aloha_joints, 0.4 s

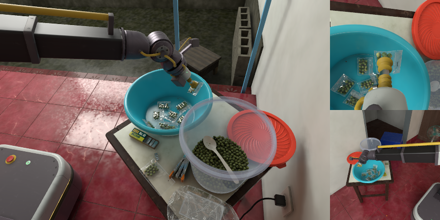R joints 63 73 164 170 -6 -42 143, 439 -786 121, 17 -49 -85, -41 -82 39, 0. Torso joints 524. Camera -79 -844 615, 62 20 -76, 22 -97 -8
[1.095, 1.271, 0.164, 0.170, -0.108, -0.726, 2.490, 0.00, 0.524]

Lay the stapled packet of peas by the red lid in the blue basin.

[1.062, 1.225, 0.156, 0.162, -0.029, -0.776, 2.657, 0.00, 0.524]
